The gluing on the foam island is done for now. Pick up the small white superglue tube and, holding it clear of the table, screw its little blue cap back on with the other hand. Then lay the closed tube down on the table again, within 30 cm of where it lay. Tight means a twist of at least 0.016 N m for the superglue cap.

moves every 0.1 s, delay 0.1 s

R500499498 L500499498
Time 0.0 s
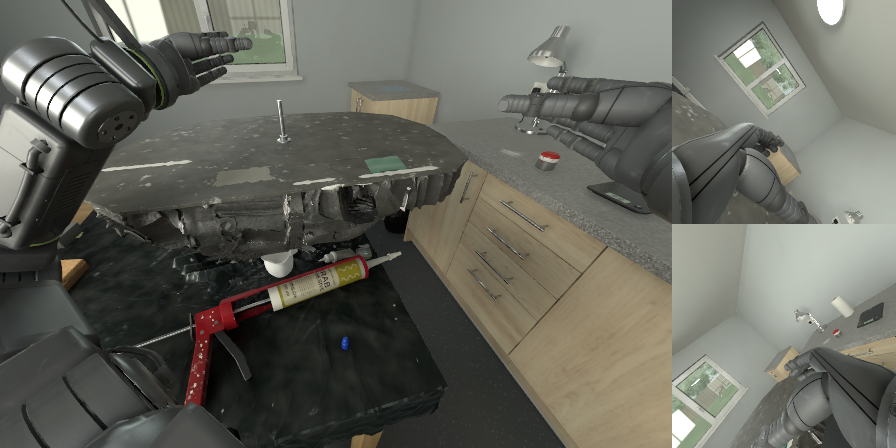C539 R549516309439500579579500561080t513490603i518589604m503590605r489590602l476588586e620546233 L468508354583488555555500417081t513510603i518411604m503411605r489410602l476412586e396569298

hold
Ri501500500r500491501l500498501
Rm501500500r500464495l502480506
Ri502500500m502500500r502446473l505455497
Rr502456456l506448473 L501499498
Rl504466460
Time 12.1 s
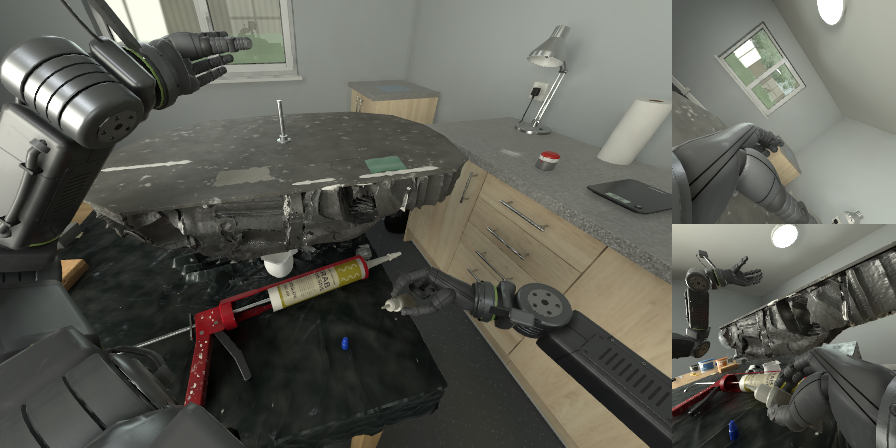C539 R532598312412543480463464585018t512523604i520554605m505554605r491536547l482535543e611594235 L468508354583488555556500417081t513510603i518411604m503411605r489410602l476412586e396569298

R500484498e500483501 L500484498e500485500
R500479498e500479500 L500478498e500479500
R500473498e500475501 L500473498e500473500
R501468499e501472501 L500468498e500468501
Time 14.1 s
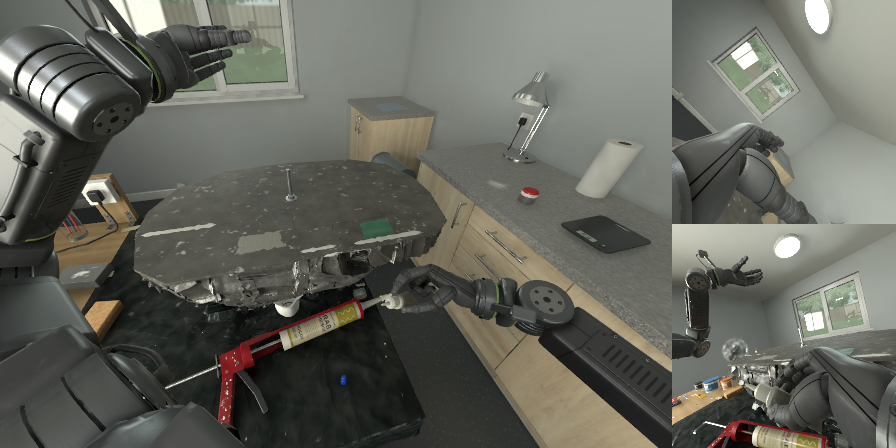C539 R532596312412543480463464585018t513523604i520554605m505554605r491536547l482535543e612593235 L468506354583488555556500417081t513510603i518411604m503411605r489410602l476412586e396568298

R500472498e500473501 L500472498e500473500
R500473498e499474501 L501473498e500474500
R500473498e500473501 L501472498e500473500
R501474498e499474501 L501473498e500474500
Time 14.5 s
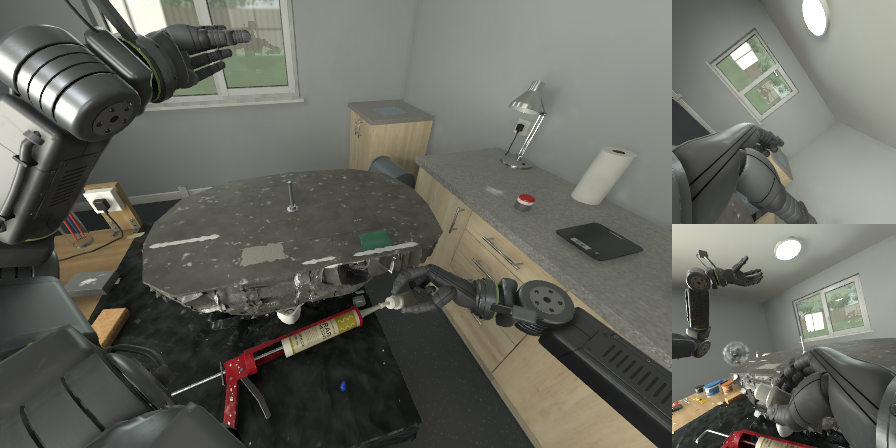C539 R532596312412543480463464585018t513523604i520554605m505554605r491536547l482535543e612593235 L468506354583488555556500417081t513510603i518411604m503411605r489410602l476412586e396569298

R501474499e499474501 L500474497e500475499
R501477499e498476500 L500478497e500478499
R500482498e498480500 L500483498e500483499
R500489498 L500488498
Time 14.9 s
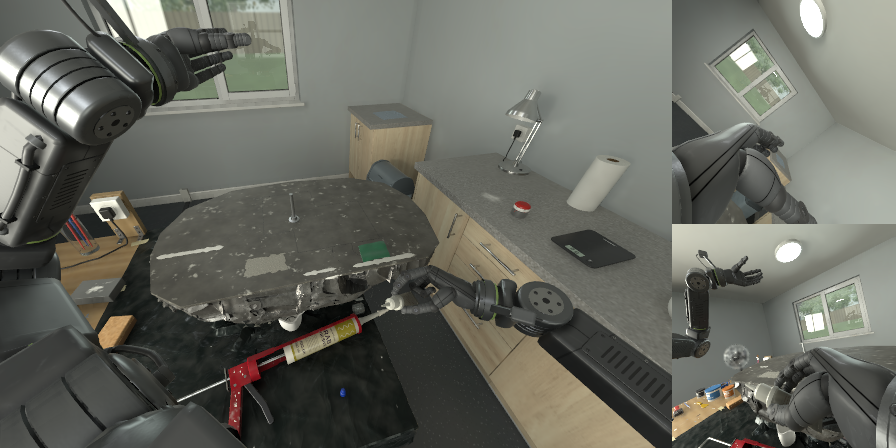C539 R532598312412543480463464585018t513523604i520554605m505554605r491536547l482535543e612593235 L468507354583488555556500417081t513510603i518411604m503411605r489410602l476412586e396569298

hold
hold
L501498498
hold
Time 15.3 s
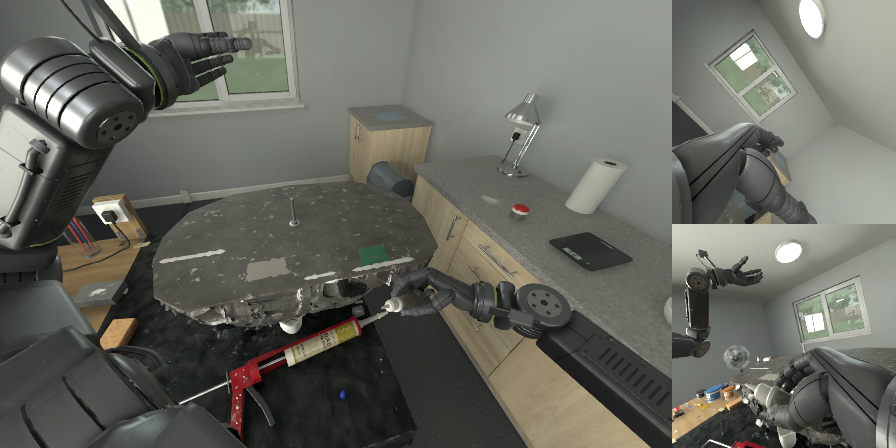C539 R532598312412543480463464585018t513523604i520554605m505554605r491536547l482535543e612593235 L468508354583488555556500417081t513510603i518411604m503411605r489410602l476412586e396569298

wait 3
Li501500500r500513501l500504502
Li502500500m501500500r500537494l502524506
Lm502500500r502553471l505549493
Lr502542456l506550469
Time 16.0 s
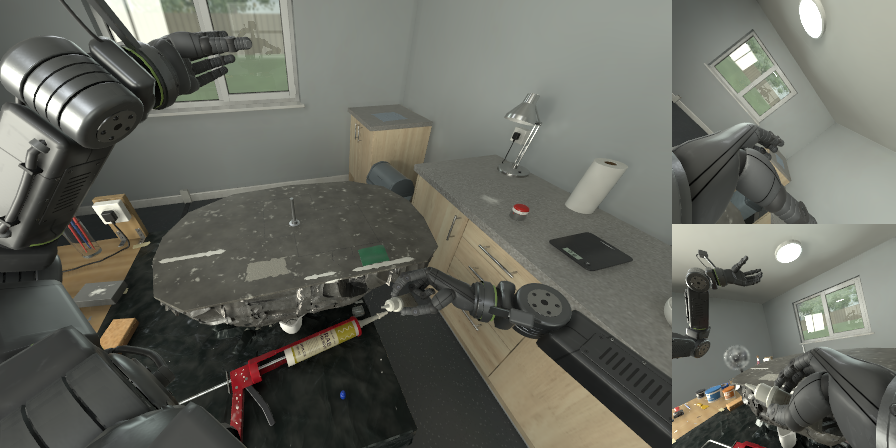C539 R532598312412543480463464585018t513523604i520554605m505554605r491536547l482535543e612593235 L468508354583488555556500417081t513510603i519411604m503411605r489425603l477419589e396569298

Ll504530460
hold
Ll500500490
Lt500499500i500504501m500502500r500499496l500499496
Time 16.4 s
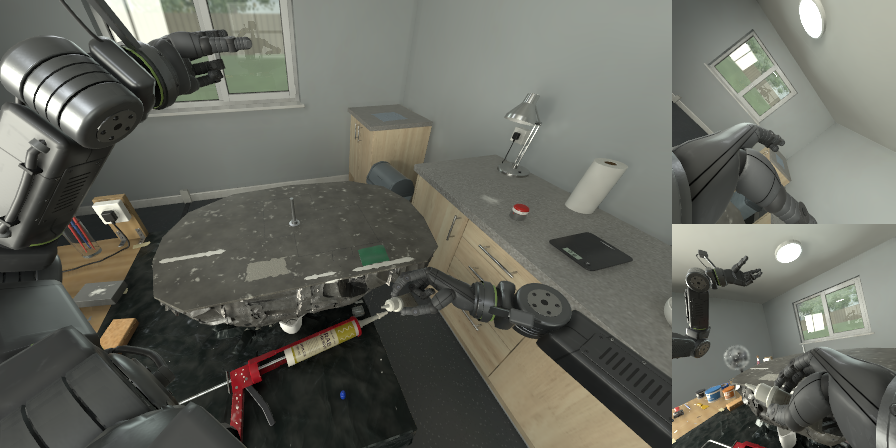C539 R532598312412543480463464585018t513523604i520554605m505554605r491536547l482535543e612593235 L468508354583488555556500417081t513511603i520411604m505411605r491467560l482468554e396569298

R502508497502502501500 L504507495500506502500t500493501i500510501m500507500
R503519495504505502500 L508517492499512504500t500489501i500514501m500512500
R505531493505508504500 L512527489499518506500t500485501i500512500m500512500r500500499
R506539491507510505500 L514533487499521508500t500487500i500511500m500512500
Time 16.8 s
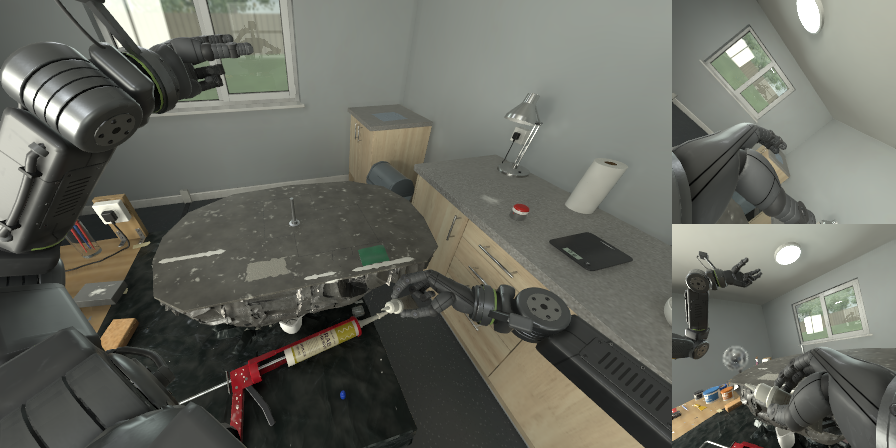C539 R533601312411542482465462586018t513523604i520554605m505554605r491536547l482535543e611595233 L469510353586490550551501414073t513504604i520421606m505417605r491466556l482467550e397572297

R507544490508511505500 L516536485500523509500t500488500i500511500m500512500
R508547490508511505500e481538469 L517537485501523509500t500487500i500511500m500512500
R508549490508511506500e477538469 L519539484501523509500t500494500i500505500m500511500
R508549491509512506500e470540469 L520540484502523509500t500496500i500504500m500505500
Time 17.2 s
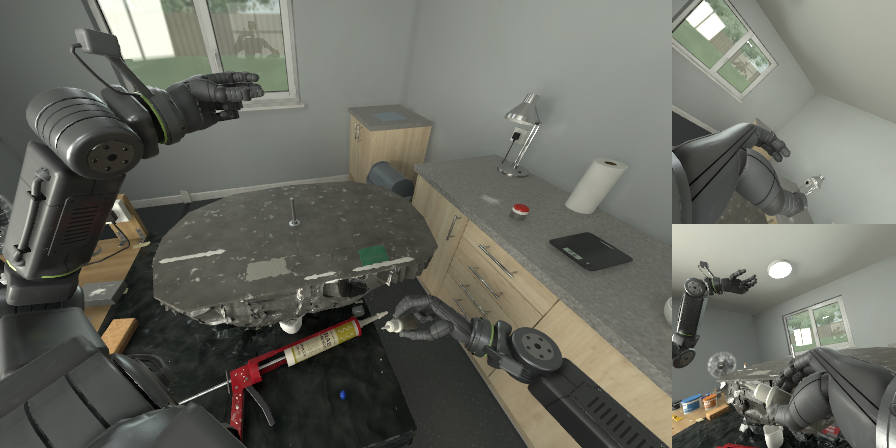C539 R535615310408538497478453585018t513523604i520554605m505554605r491536547l482535543e607608223 L475523349596499527527504404043t513489605i520435606m505432605r491466556l482467550e398585294

R507549491509512506500e462542469 L523543484502523509500t500497500m500503500
R507549490509512506500e457539471 L524544484503523510500t500499500
R507549490508512505500e453536474 L525546483504522510500t500490499i500506499m500506499r500500498l501500499
R506548490508512505500e452531479 L526547482505522511500t500499500i500501500m500501500r500500499l501500500
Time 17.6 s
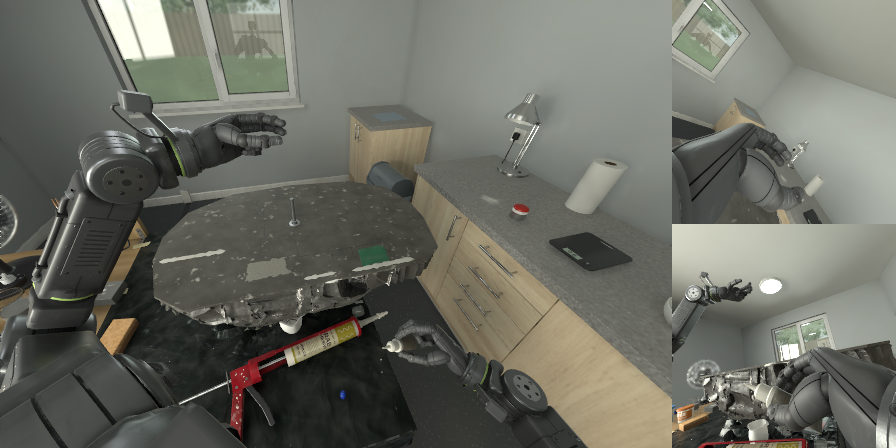C539 R537631308406531513493443582018t513523604i520554605m505554605r491536547l482535543e595621213 L482538343600509501501508400033t513484605i520438606m505438605r491466556l482467550e400594290

R506544491507511505500 L528549481506521512500t500499500r501500500
R505540492507510505500 L529551480507521512500r500500501
R504533494506508504500e465515497 L530554480508520513500t500501500e502507496
R504527495505507503500e470511500 L531555479509519513500
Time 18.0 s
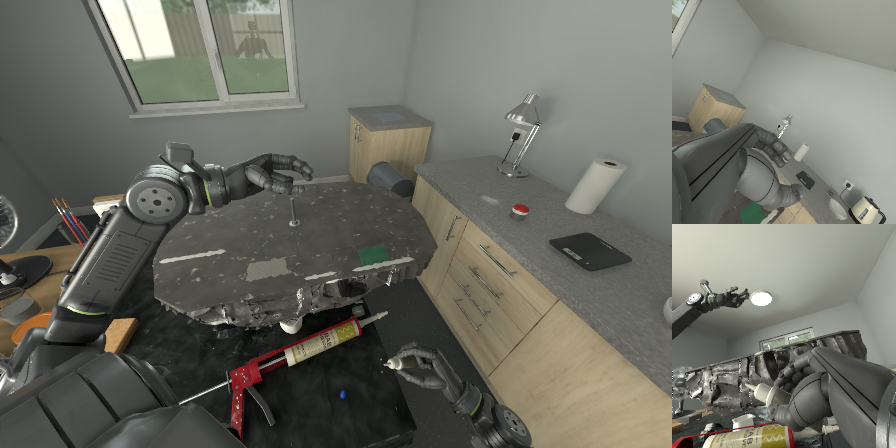C539 R540647306407524528507436577018t513523604i520554605m505554605r491536547l482535543e580631207 L491555337595522478475513404029t513482604i520440606m505440605r492466555l482467550e402600287

R502517496 L530556479509518514500
R501509497 L529557478510517514500
L528558478511516515500
L527559478512514515500
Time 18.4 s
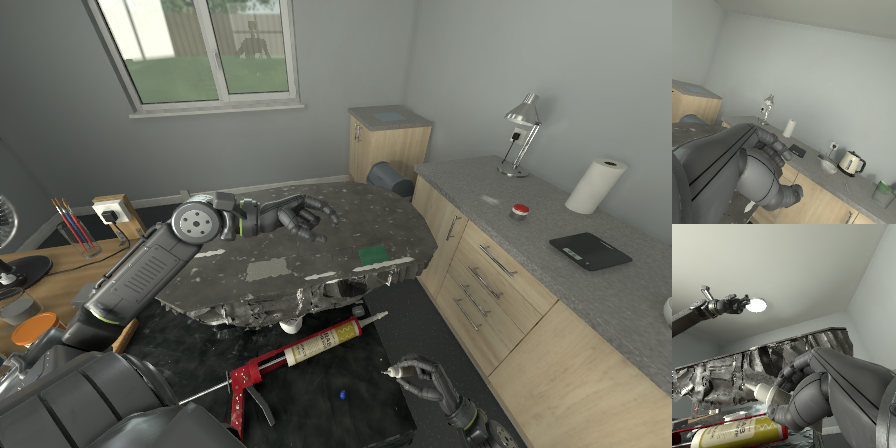C539 R540654305408520534513433573018t513523604i520554605m505554605r491536547l482535543e573633207 L501574330584538462453517414030t513482604i520440606m505439605r492466556l482467550e403601286

L525559478512513515500
L523559477513511516500
L520560477513510516500
L518561477514509517500
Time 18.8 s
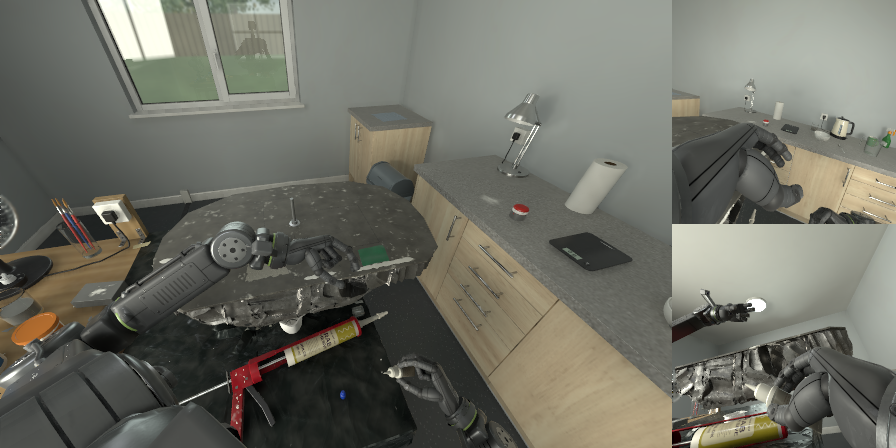C539 R540654305408520534513433573018t513523604i520554605m505554605r491536547l482535543e573633207 L509596322569557456437519425030t513482604i520440606m505439605r492466556l482467550e404601288

L515561477515508518500
L512561478515506518500
L508560478515505519500
L505560478515504519500
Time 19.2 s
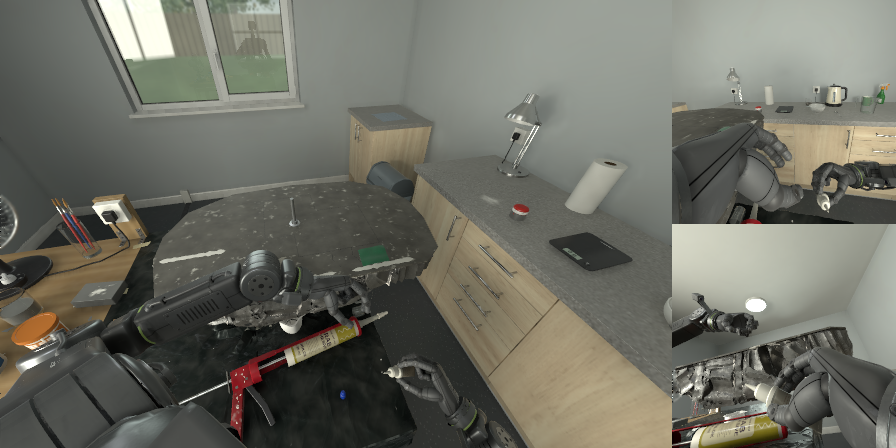C539 R540654305408520534513433573018t513523604i520554605m505554605r491536547l482535543e573633207 L514617315552576462426517435030t513482604i520440606m505439605r492466556l482467550e406603289

L501558479516503519500
L498556480516501519500
L495555482516500520500
L492553482515499520500
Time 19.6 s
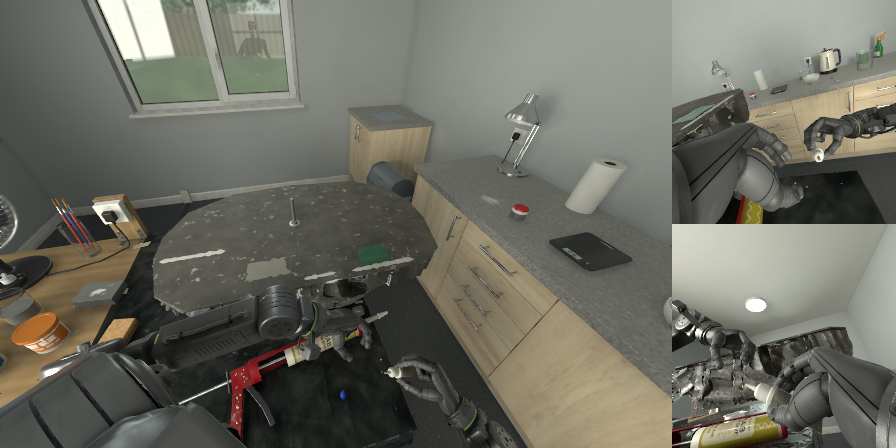C539 R540654305408520534513433573018t513523604i520554605m505554605r491536547l482535543e573633207 L514638309532591475421512440030t513482604i520440606m505439605r492466556l482467550e410610285

L490549484514499519500
L489544486513499518500
L489536488511499515500
L490527491509499512500
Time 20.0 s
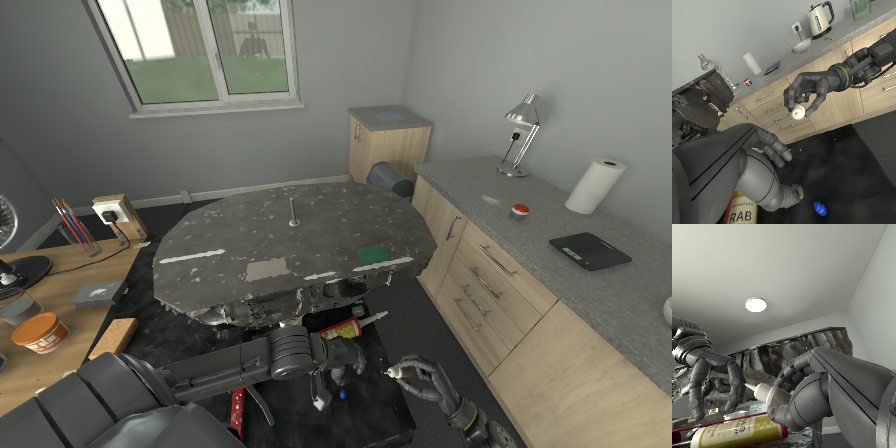C539 R540654305408520534513433573018t513523604i520554605m505554605r491536547l482535543e573633208 L511656304511599491420504441030t513482604i520440606m505439605r492466556l482467550e414617277

L493517494506499508500
L496510496
hold
hold
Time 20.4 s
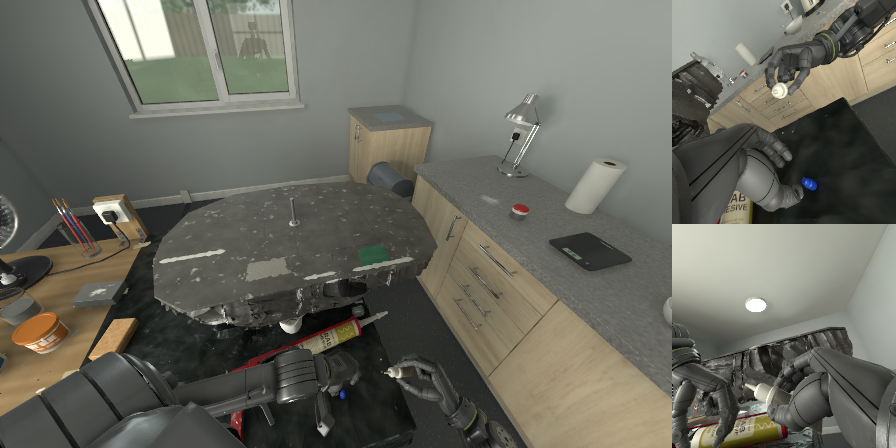C539 R540654305408520534513433573018t513523604i520554605m505554605r491536547l482535543e573633208 L508664302501600499420500440030t513482604i520440606m505439605r492466556l482467550e415620273

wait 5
L500499498
hold
hold
hold
L500505499
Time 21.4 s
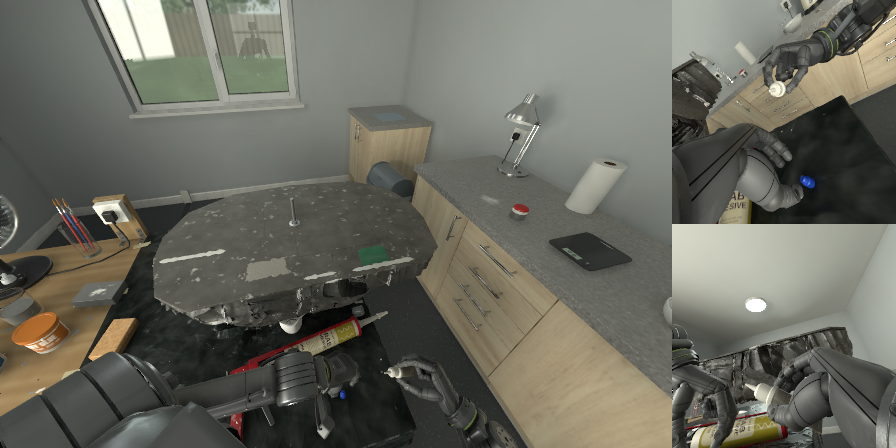C539 R540654305408520534513433573018t513523604i520554605m505554605r491536547l482535543e573633208 L508664302500600499420500440030t513482604i520440606m505439605r492466556l482467550e415620272

L500511499
L501515499
L501516498
L501517498
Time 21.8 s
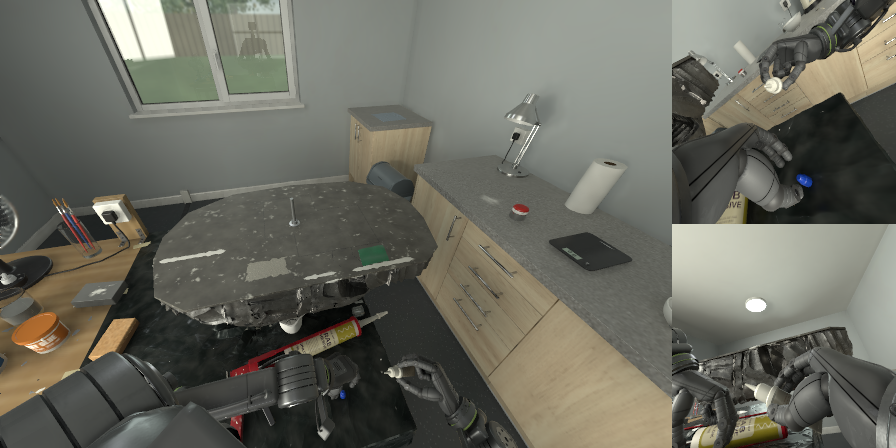C539 R540654305408520534513433573018t513523604i520554605m505554605r491536547l482535543e573633208 L508667302500600499420500440030t513482604i520440606m505439605r492466556l482467550e415621271

L500517498
L500515499
L500513499
L500508499
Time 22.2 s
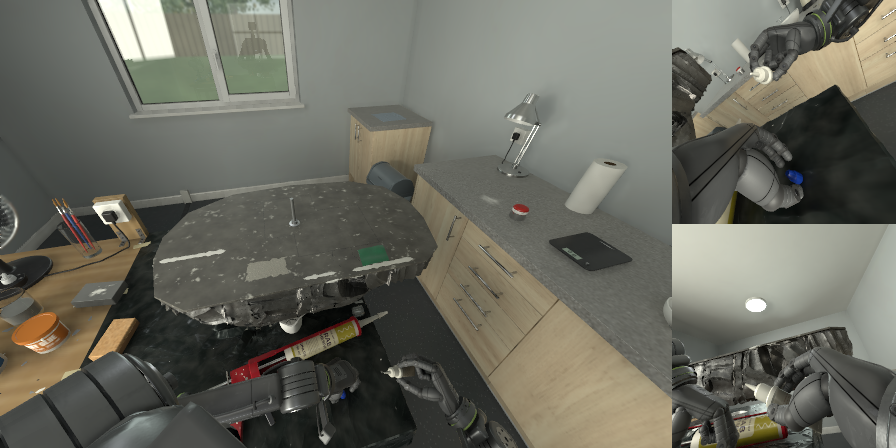C539 R540654305408520534513433573018t513523604i520554605m505554605r491536547l482535543e572633208 L508673302500600499420500440030t513482604i520440606m505439605r492466556l482467550e416622270

L500504499
hold
hold
hold
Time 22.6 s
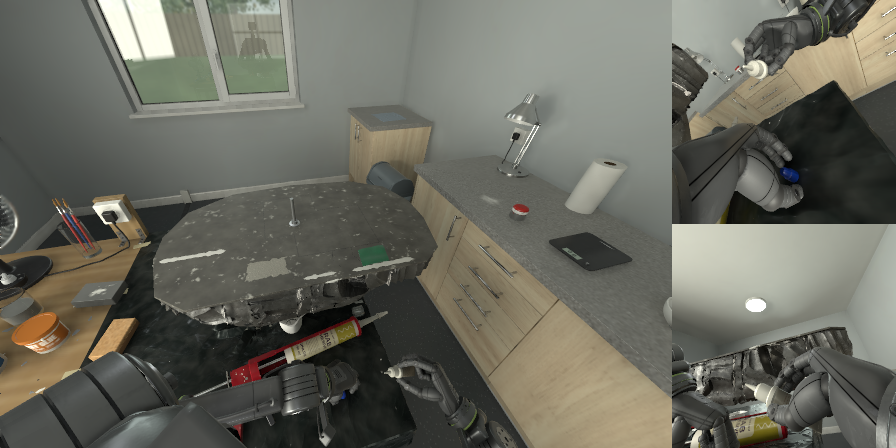C539 R540654305408520534513433573018t513523604i520554605m505554605r491536547l482535543e572633208 L508675302500600499420500440030t513482604i520440606m505439605r492466556l482467550e417622269

Lt500495500i500506500m500505500
hold
Rt502515496i498494499m500492497 Lt500495500i500506500m500505500
Lt500496500i500506500m500505500
Lt500496500i500506500m500505500
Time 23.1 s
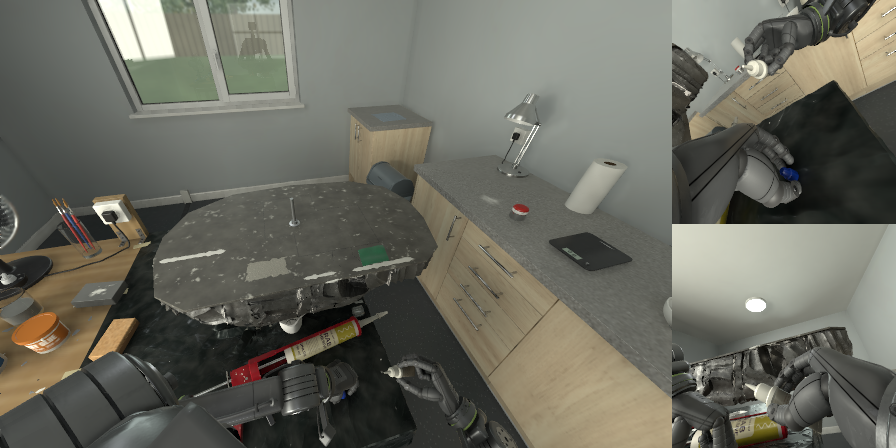C539 R540654305408520534513433573018t513523604i520554605m505554605r491536547l482535543e572633208 L508675302500600499420500440020t513477604i520446606m505444605r492466556l482467550e417622269

Lt500496500i500506500m500505500
Lt500496500i500506500m500505500
Lt500496500i500506500m500505500
Lt500496500i500506499m500505500
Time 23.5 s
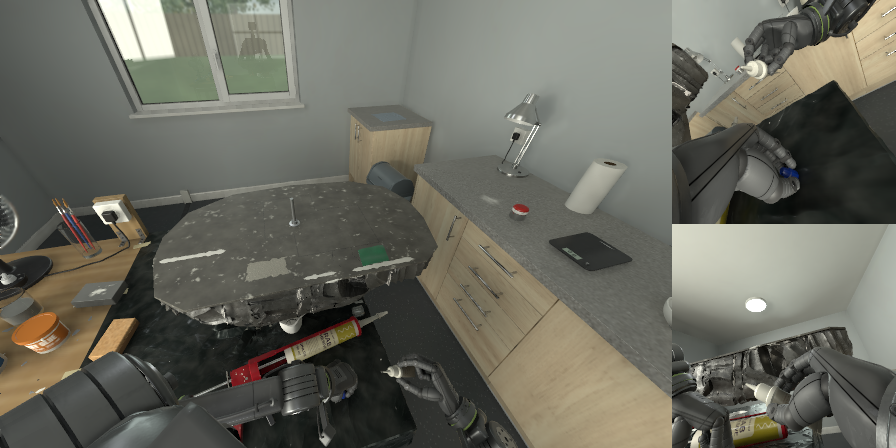C539 R540654305408520534513433573018t514524604i519555605m506554605r491536547l482535543e573633208 L508675302500600499420500440009t513473604i520453606m505451605r492466556l482467550e417622269

Lt499500500i500505499m500506500
Lt500496499m500502499
Lt501489496i499505498m500503497r500500498l500500499
Lt502482494i498506497m500504496l500500498
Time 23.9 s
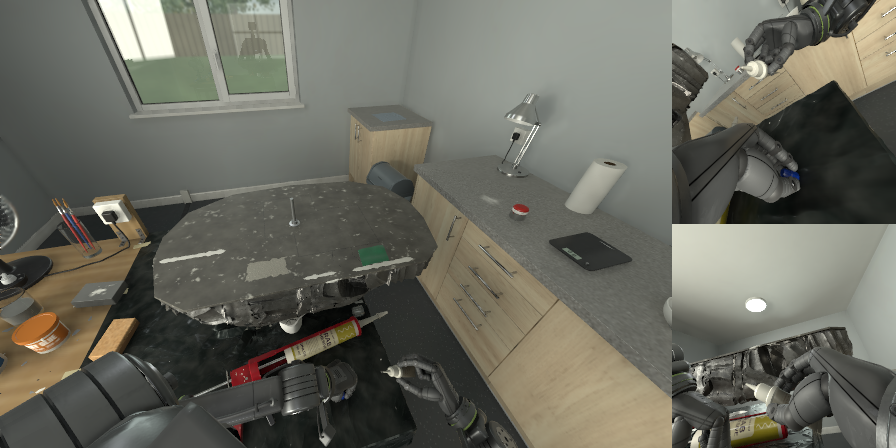C539 R540654305408520534513433573018t514524604i519555605m506554605r491536547l482535543e572633208 L508675302500600499420500440006t513473605i520456606m505454606r492466556l482467550e417622269

Lm499506497r500500497
Li498507497m499507497l501500498
Lt502486495i498508497m499508496r500500498l501500498
Rt500514496i500493498 L500495499r500500498
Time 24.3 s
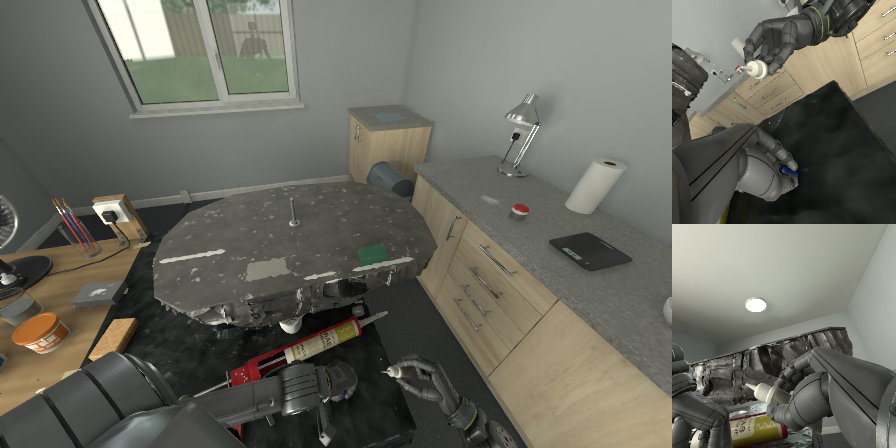C539 R540654305408520534513433573018t514524604i519555605m506554605r491536547l482535543e572633208 L508675302500600499420500440003t513469604i521456605m505452605r492466553l482467548e417622269

L500488499r500500498l500500498
L500480499502500497500
L499474497503499491500m500509496r500500498l500500498
L498473495505498486500
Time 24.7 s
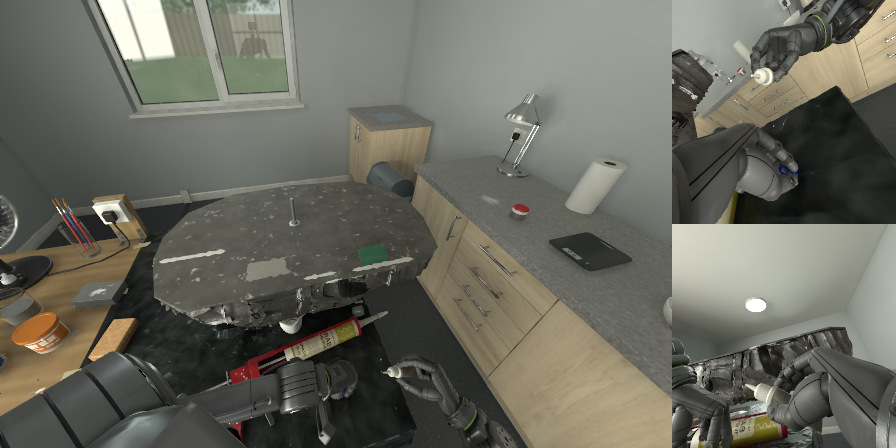C539 R540654305408520534513433573018t513523604i520554605m506554605r491536547l482535543e572633208 L508671302502600500420502440001t513469604i521457605m504452605r492466551l482467545e416621270

L498476494505497481500
L499480493506497479500r500499498l500499499
L499483493506497478500
L499484493507498478500
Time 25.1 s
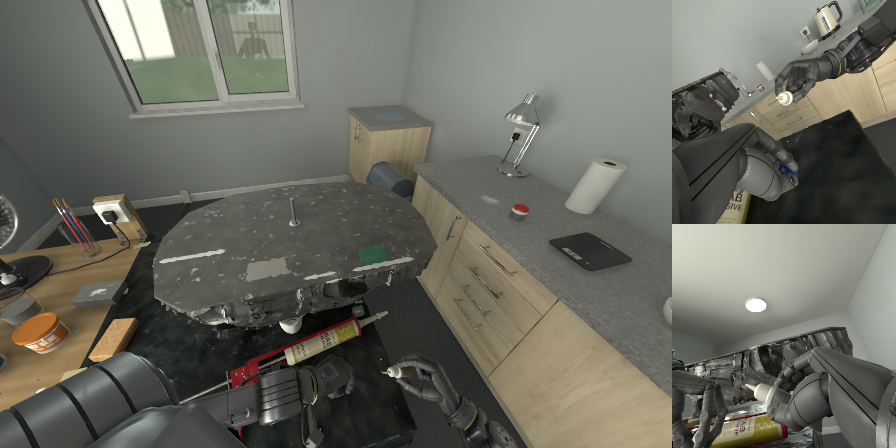C539 R540654305408520534513433573018t513523604i520554605m506554605r491536547l482535543e573633208 L508663300523597506425522438001t513469604i521457605m504453606r492466549l482466544e410617264

L498486493507498478500
L498487493507497478500
L498487493507497477500m500509495r500499499l500499499
R497501497 L499487493507497477500
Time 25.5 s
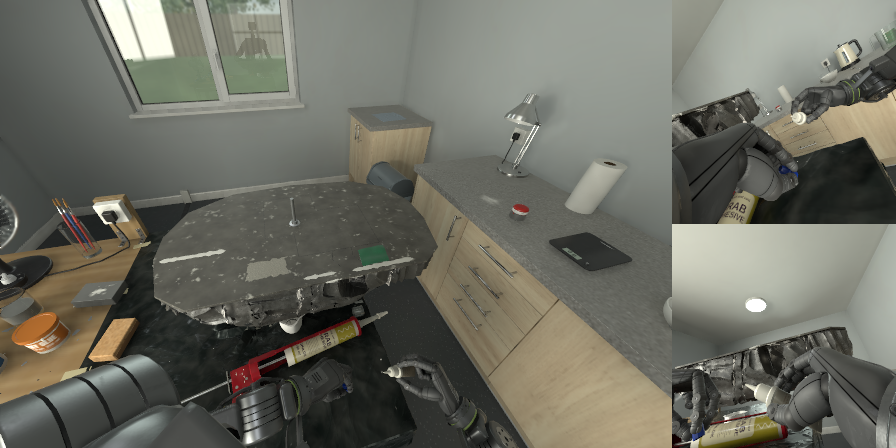C539 R540654305408520534513433573018t513523604i520554605m506554605r491536547l482535543e573633208 L509658299547587514435545438001t513469604i521457605m504453606r492466548l482466544e406614251

R491503495 L499488493507497478500
R484506494 L499488493506497478500
R479507492 L499488493506497478500
R477507491 L499488494507497478500
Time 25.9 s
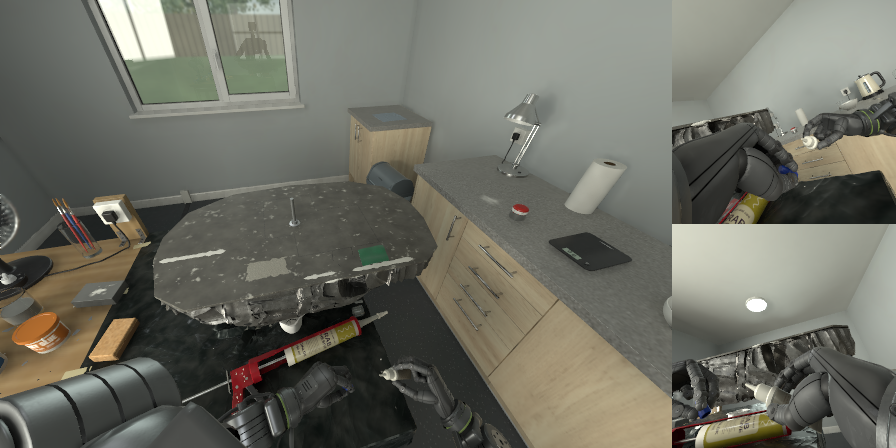C539 R537655304408520534513433573018t513523604i520554605m506554605r491536547l482535543e571634207 L509653297567571522452564440001t513469604i521457605m504453605r492465547l482465543e409614237

R476507491 L499488494507497478500
R477505491 L499490495506498481500
R479501492 L500494496
R484499494
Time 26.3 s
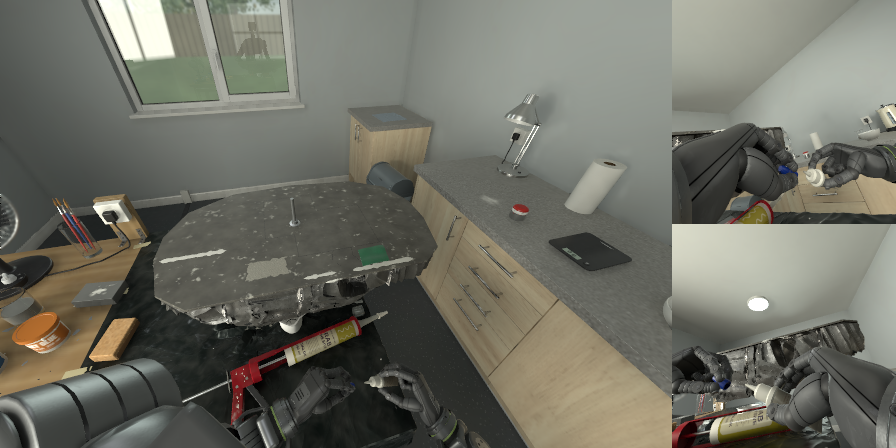C539 R529657302408520534513433573018t513523604i520554605m506554605r491536547l482535543e566635205 L509648296581551529471578444001t513469604i521457605m504453605r492465547l482465543e415615228

R490498496
Lt500488495r499499500
hold
hold
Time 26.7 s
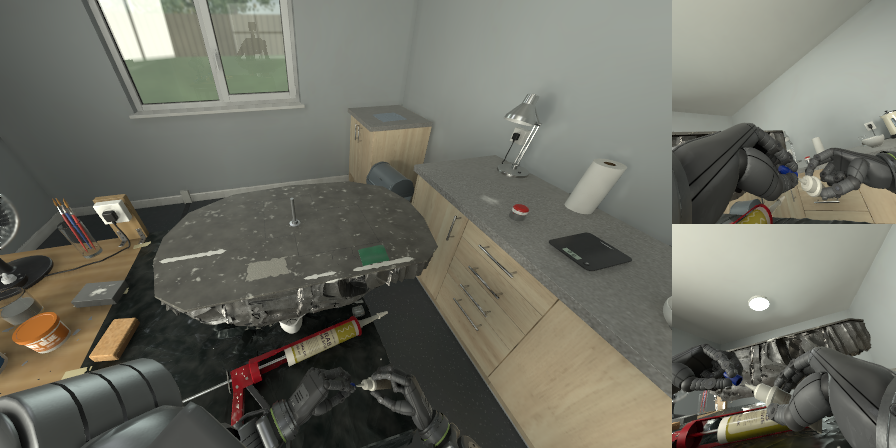C539 R526657300408520534513433573018t513523604i520554605m506554605r491536547l482535543e564636203 L509648296582549529473579445001t513469604i521457605m504453605r492464547l482465543e416616227

hold
hold
hold
R500500500
hold
hold
R500500500
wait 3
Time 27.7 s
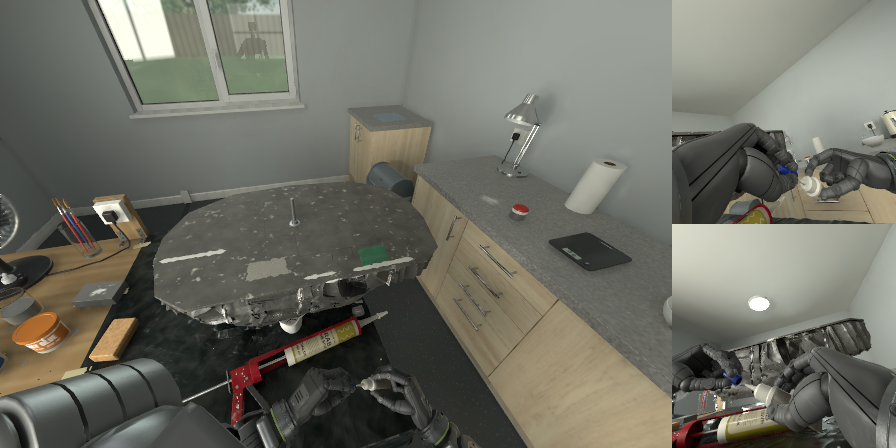C539 R526657301408520534513433573018t513523604i520554605m506554605r491536547l482535543e564636203 L509648296582549529472579445001t513469603i521458605m504453605r491464547l482465543e416616227

R500500498500501502500 L502501500
R500501497499501502500 L505502501
R500501497499501502500 L506504501
L507504502
L507504502
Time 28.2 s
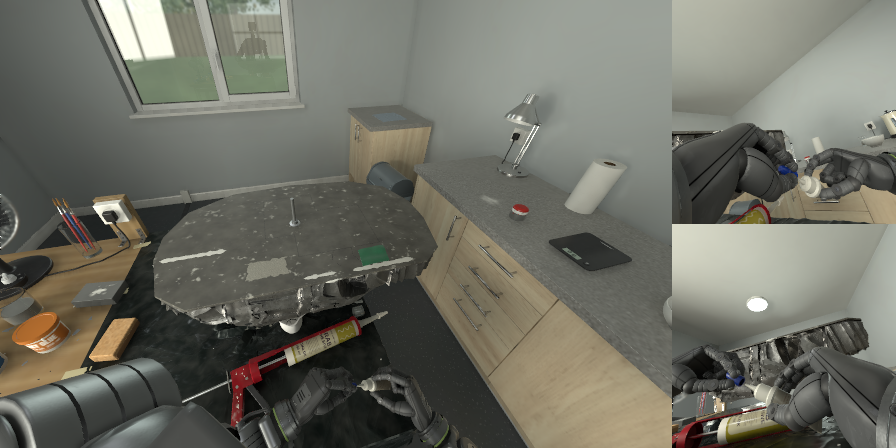C539 R526657300408518535515434574018t513523604i520554605m506554605r491536547l482535543e564636203 L511649296582549529472579445001t513469603i521458605m504453605r491464547l482465543e417617228

L507504502
L506504501
L506504501
L506504501
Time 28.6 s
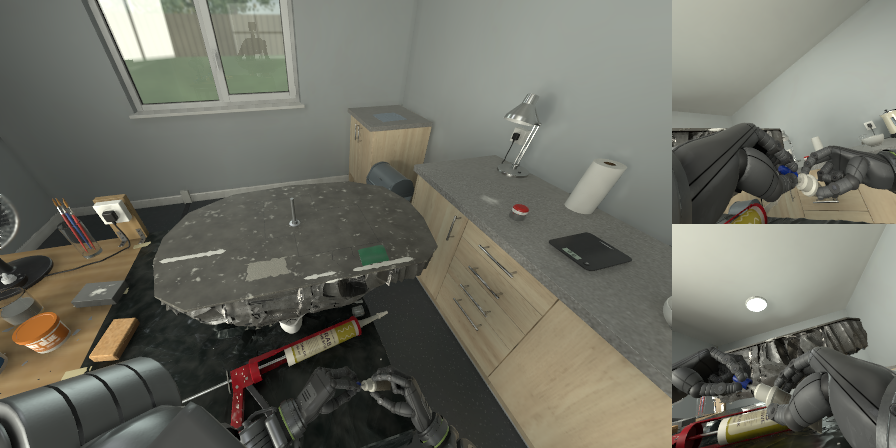C539 R526657300408518535515434574018t513523604i520554605m506554605r491536547l482535543e563636203 L513650297582549529473579445001t513469603i521458605m504453605r491464547l482465543e419619228

R500499500499500500500 L506504501501501501500
R500499500496498499500 L505503501509505503500
R500499501492495498500 L502501500520511507500t500488496i497507497m500510494
R500498502488491496500 L501501500533520512500
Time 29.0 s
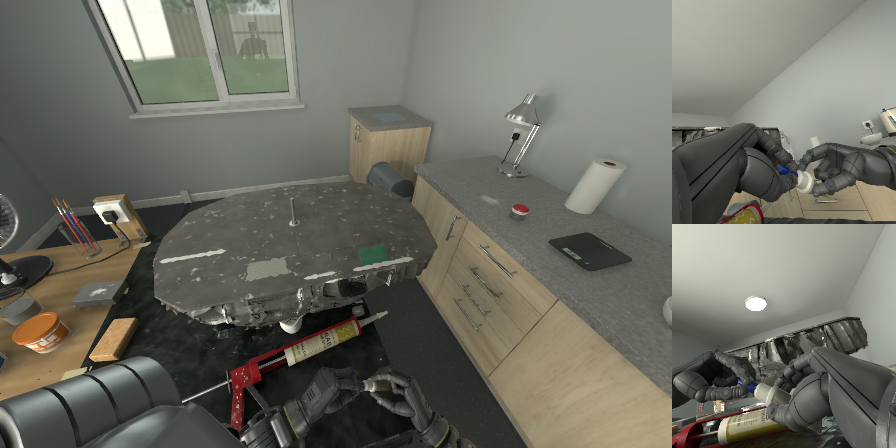C539 R526657300408519534515435575018t513523604i520554605m506554605r491536547l482535543e564636203 L515652297582549529471580447001t513469603i520458605m504453605r491464547l482465543e420620230

R500498502484489495500e537490509 L500500501543526516500
R500498503481487494500 L500501501549530518500i498506498m500509496
R500499502480487494500 L500501500551532519500
R500499502480487493500 L500501500552532519500
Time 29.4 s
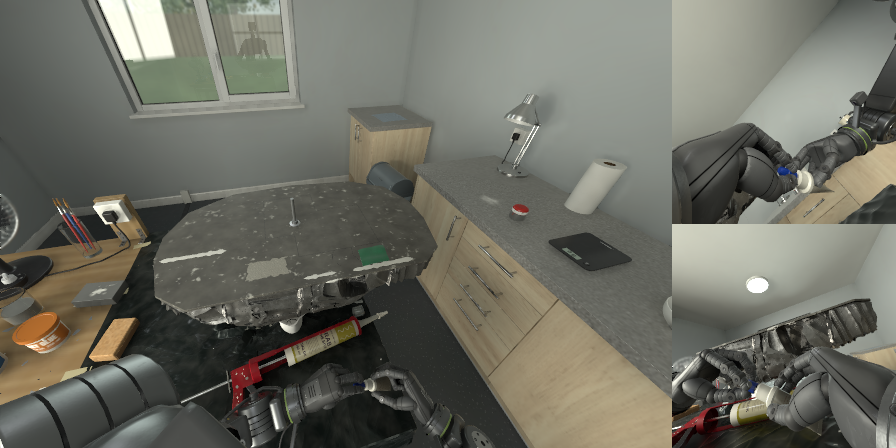C539 R526657301406528519502448586018t513523604i520554605m506554605r491536547l482535543e575633205 L515652297582549530450586496002t512470604i519458605m504453605r491464547l482465543e413620246

R500498502480487493500 L500501500553532519500
R500498502480487493500 L500500500553532519500m501510495
R500498502480486494500 L500500501553532520500e490472567
R499499502480486494500 L500500501553532520500
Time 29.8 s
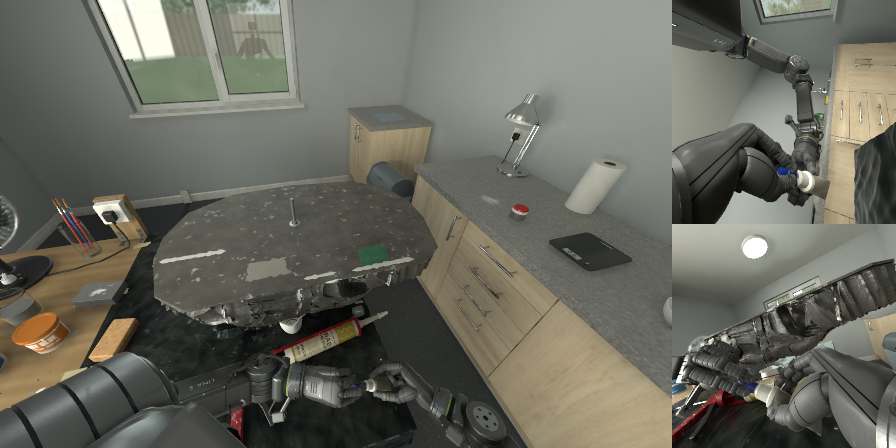C539 R526657301407537497485471594018t512523604i520554605m506554605r491536547l482535543e587627213 L515652297582549530445556562002t512470604i519458605m505453605r491464547l482465543e407614268

R499499502480486494500 L499500501553532520500i499504498m499509495
R499499502480487493500 L499499501553532520500e505473552
R499499502480487493500 L499499501553532519500t504486495i499502499
R499500502481487493500 L500498501553532519500
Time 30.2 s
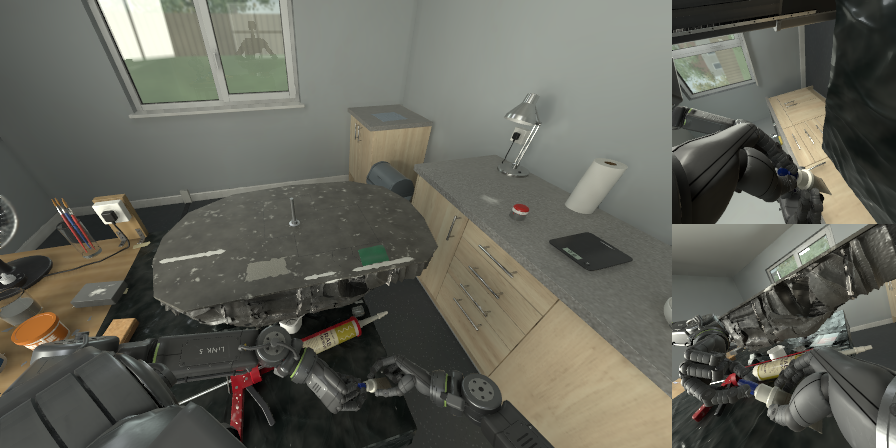C539 R525657301412539473469495595018t512523604i520554605m506554605r491536547l482535543e593620224 L515652297582549529470494595002t511470604i519460604m506452605r491464547l482465543e406603288

R499499502481487493500 L501498501552531519500
R499499501483488494500 L501498501545526517500
R499499501487491495500 L501498502537520513500
R499500500492494497500 L501497501523512508500
